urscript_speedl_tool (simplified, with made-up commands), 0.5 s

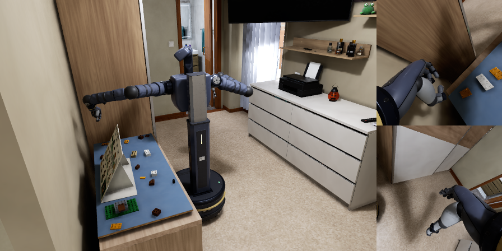R 182 747 2424, 0 100 0, -77 0 64, 96, tips 15 -12 123, 21 106 124, 4 106 125, -13 107 122, -28 104 102. L -700 711 1788, 0 100 0, 7 0 -100, 12, tips 17 -28 106, 18 -66 108, 6 -43 74, -10 -40 66, -21 -39 60. Base. Camera 1681, -2 40 92, 100 5 0

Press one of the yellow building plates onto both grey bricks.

right: speedl(in_tool([0.000, 0.000, 0.000, 0.00, 0.00, 0.00]), a=5)
right: rq_move(0)
right: set_thumb([0.000, 0.000, 0.000])
right: set_index([0.000, 0.000, 0.000])
right: set_middle([0.000, 0.000, 0.000])
right: set_ring([0.000, 0.000, 0.000])
right: set_little([0.000, 0.000, 0.000])
left: speedl(in_tool([0.006, 0.003, 0.135, 0.00, 0.00, 0.00]), a=5)
left: rq_move(224)
left: set_thumb([0.000, 0.000, 0.000])
left: set_index([0.000, 0.000, 0.000])
left: set_middle([0.000, 0.000, 0.000])
left: set_ring([0.000, 0.000, 0.000])
left: set_little([0.000, 0.000, 0.000])
set_base([0.001, 0.000, -0.003])
